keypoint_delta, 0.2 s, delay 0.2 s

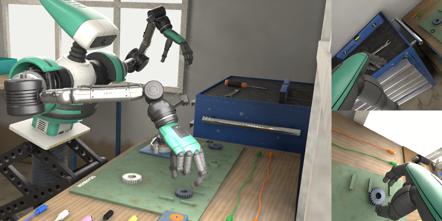R 65 367 850, 0 100 1, 74 1 -67, 50, tips 15 14 125, 24 79 125, 6 79 125, -10 40 66, -21 39 60. L 49 156 1608, 0 100 0, -92 0 39, 96, tips 15 12 123, 21 -106 124, 4 -106 125, -13 -107 122, -28 -104 102. Base. Camera 422, 1 23 97, 100 -5 0

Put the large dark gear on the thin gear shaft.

R498522500498500504504500498t500500500i500499500m500500500r500500500l500500500 L500500500 B500500500
